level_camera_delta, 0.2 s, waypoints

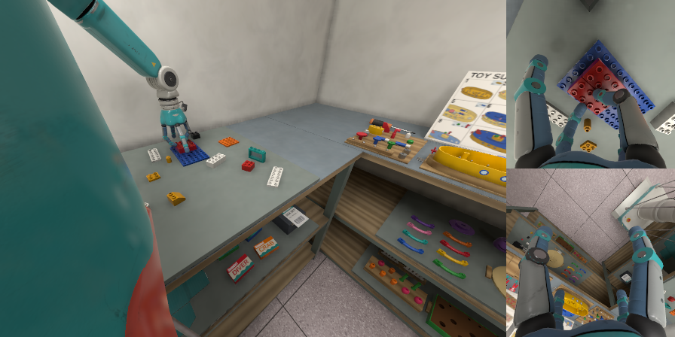R 522 -24 -135, 0 100 0, -61 0 79, 126, tips 0 -73 123, 72 0 123, 0 72 123, -72 0 123. L -275 277 579, 0 100 0, 80 0 60, 18, tips 0 14 123, 77 0 121, 0 -18 123, -78 0 121. Base. Head 52 34. Camera 327, 0 56 83, 100 0 0

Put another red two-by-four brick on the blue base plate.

R499500502500500500500t500500500i500500500m500500500r500500500 L500516499499500500485t500481488i498500501m500528482r501500500 E500500
